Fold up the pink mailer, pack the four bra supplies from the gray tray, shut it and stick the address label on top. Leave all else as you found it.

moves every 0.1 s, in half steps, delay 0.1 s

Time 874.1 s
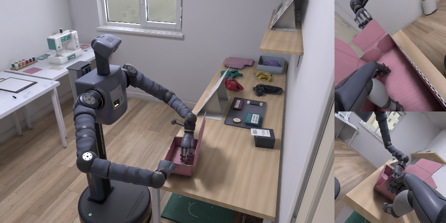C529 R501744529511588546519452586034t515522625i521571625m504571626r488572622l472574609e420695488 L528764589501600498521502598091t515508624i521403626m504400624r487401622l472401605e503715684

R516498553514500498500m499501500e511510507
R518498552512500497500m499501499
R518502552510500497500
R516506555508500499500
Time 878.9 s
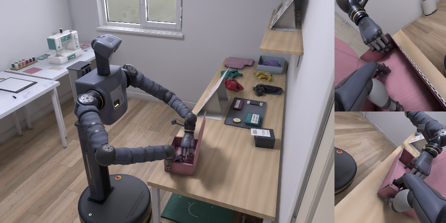C529 R507760555499600500522500597004t515539623i521558624m504558625r487559620l473558609e440690494 L528764589501600498522502598091t515508624i521403626m504401624r487401622l472401605e503715684

R508492499507496525500t502517493i500493497m500496498l500500501
R510490499508496531500t502513495i500494498
R510488499508496531500t502511497i500495499m501497499l500499500
R508490499510496531500t501509497i500496499
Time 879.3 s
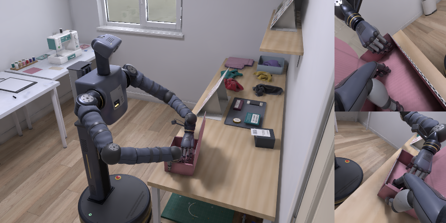C529 R507759555481598505520499598005t515539623i521559624m504558625r487558621l473558610e445691497 L528764589501600498522502598091t515508624i521403626m504401624r487401622l472401605e503715684

R508492499510494531500t501508497i500497499m500498499r501500500e542502533
R508496499508494531500t501507498r500501501e543502537
R508496499508494531500e541506542
R508498499508496531500l500499500
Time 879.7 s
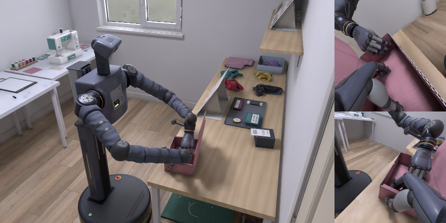C529 R507757555456589511516496599006t514538624i521559625m504558625r488559621l473557609e456692507 L528764589501600498522502598091t515508624i521403626m504401624r487401622l472401605e503715684

R508502499507496529500r500499500
R506512499506496519500
R504524500t502507498m500498500
R502536500r500499500
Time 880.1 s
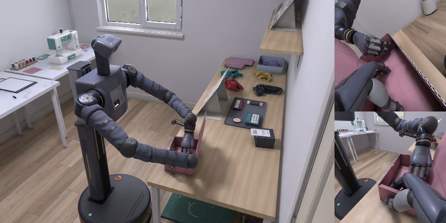C529 R507757555444582514514493599006t515538624i521559625m504558624r488558621l473556609e461695514 L528764589501600498522502598091t515508624i521403626m504401624r487401622l472401605e503715684

R502544500498500500500t500507498
R500542498t499508497
Rr500499500
hold
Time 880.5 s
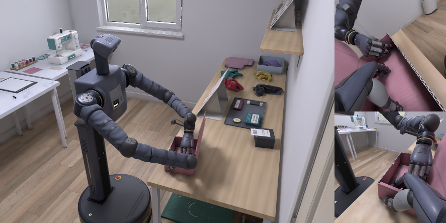C529 R508759555448584513513493599005t519537624i521558624m504557625r488558621l472556609e462696516 L528764589502600498521502598091t514508624i520403625m503400624r487401622l472401605e503715684

hold
R498534498t498506498i500498500
R498538498t499502500i500499500
R496542498t500499500i500501500m500501500r500501500l500501500
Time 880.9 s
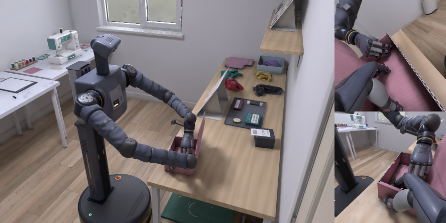C529 R508760555449585512513493599006t520537624i521558625m504557625r488557621l472556609e461696515 L528764589502600498521502598091t514508624i520402625m503400624r487401622l472401605e503715684

R496542496t499498500i500503500m500503500r500503500l500502500
R494542497t499498499i500504500m500504500r500504500l500504500
Rt499497499i500505500m500505500r500505500l500505500
Rt497487500i500513501m500513501r500513500l499515500
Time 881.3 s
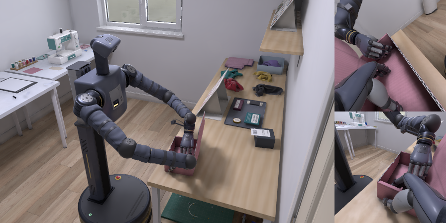C529 R509761555452587513514493599013t519533624i521562625m504560625r488561621l473560609e460696514 L528764589502600498521501598091t514508624i520402625m503400624r487401622l472401605e503715684

Rt496477500i500521501m500518501r500517500l500521500
Rt497474501i500526501m500521501r500523500l499527499
Rt498474500i500527500m500523501r500527500l498526496
Rt499481500i500517500m500520500r500522500l500518496
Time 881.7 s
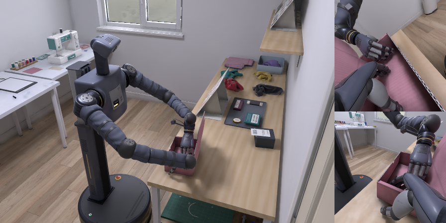C529 R509761555453587513514493599059t516509625i521586626m504581626r488582622l472585609e460696514 L528764589502600498521501598091t514507624i520402625m503400624r487401622l472401605e503715684

Ri500509499m500515499
Rl501504498
R491532495 L503528508t501491502i501506501m501505502r500509500l500507503
R491518495 L503498508t502477502i500512501m501509501
